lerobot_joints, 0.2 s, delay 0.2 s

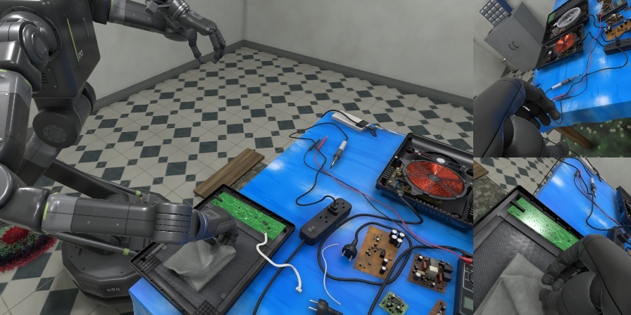R joints 6 64 -12 82 103 -54 -64, 421 -455 40, 5 6 -100, 71 70 8, 3, tips 15 38 125, 21 57 125, 4 56 125, -13 55 122, -28 55 110. L joints 72 16 -57 122 37 -105 58, 435 -23 326, 16 -7 -98, -93 33 -17, 28, tips 15 -25 124, 21 -68 125, 4 -68 125, -12 -69 122, -28 -71 109. Torso joints 266. Camera 428 -914 667, 8 77 -63, 99 -10 0
{"right_j1.pos": 5.8, "right_j2.pos": 64.2, "right_j3.pos": -11.7, "right_j4.pos": 81.5, "right_j5.pos": 102.6, "right_j6.pos": -53.6, "right_j7.pos": -63.6, "right_grip.pos": 3, "right_thumb_x.pos": 15.5, "right_thumb_y.pos": 38.2, "right_thumb_z.pos": 124.6, "right_index_x.pos": 20.8, "right_index_y.pos": 57.2, "right_index_z.pos": 125.4, "right_middle_x.pos": 4.1, "right_middle_y.pos": 55.8, "right_middle_z.pos": 125.3, "right_ring_x.pos": -12.6, "right_ring_y.pos": 55.4, "right_ring_z.pos": 121.6, "right_little_x.pos": -28.2, "right_little_y.pos": 55.0, "right_little_z.pos": 109.6, "left_j1.pos": 71.6, "left_j2.pos": 15.6, "left_j3.pos": -56.7, "left_j4.pos": 122.0, "left_j5.pos": 36.7, "left_j6.pos": -104.5, "left_j7.pos": 58.2, "left_grip.pos": 30, "left_thumb_x.pos": 15.1, "left_thumb_y.pos": -24.9, "left_thumb_z.pos": 124.2, "left_index_x.pos": 21.3, "left_index_y.pos": -68.1, "left_index_z.pos": 125.3, "left_middle_x.pos": 3.9, "left_middle_y.pos": -68.5, "left_middle_z.pos": 124.9, "left_ring_x.pos": -12.5, "left_ring_y.pos": -68.9, "left_ring_z.pos": 121.9, "left_little_x.pos": -27.9, "left_little_y.pos": -70.5, "left_little_z.pos": 109.0, "t1.pos": 266.2}

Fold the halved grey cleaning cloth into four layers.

{"right_j1.pos": 5.1, "right_j2.pos": 64.7, "right_j3.pos": -11.2, "right_j4.pos": 81.7, "right_j5.pos": 103.1, "right_j6.pos": -53.7, "right_j7.pos": -63.8, "right_grip.pos": 0, "right_thumb_x.pos": 15.4, "right_thumb_y.pos": 45.7, "right_thumb_z.pos": 124.6, "right_index_x.pos": 20.9, "right_index_y.pos": 49.0, "right_index_z.pos": 125.4, "right_middle_x.pos": 4.0, "right_middle_y.pos": 48.1, "right_middle_z.pos": 125.2, "right_ring_x.pos": -12.6, "right_ring_y.pos": 47.4, "right_ring_z.pos": 121.6, "right_little_x.pos": -27.1, "right_little_y.pos": 49.5, "right_little_z.pos": 109.6, "left_j1.pos": 71.6, "left_j2.pos": 15.5, "left_j3.pos": -56.7, "left_j4.pos": 122.0, "left_j5.pos": 36.7, "left_j6.pos": -104.5, "left_j7.pos": 58.2, "left_grip.pos": 30, "left_thumb_x.pos": 15.3, "left_thumb_y.pos": -24.6, "left_thumb_z.pos": 124.2, "left_index_x.pos": 21.4, "left_index_y.pos": -68.0, "left_index_z.pos": 125.3, "left_middle_x.pos": 3.9, "left_middle_y.pos": -69.4, "left_middle_z.pos": 124.9, "left_ring_x.pos": -12.4, "left_ring_y.pos": -68.4, "left_ring_z.pos": 121.8, "left_little_x.pos": -28.2, "left_little_y.pos": -70.4, "left_little_z.pos": 109.8, "t1.pos": 266.2}
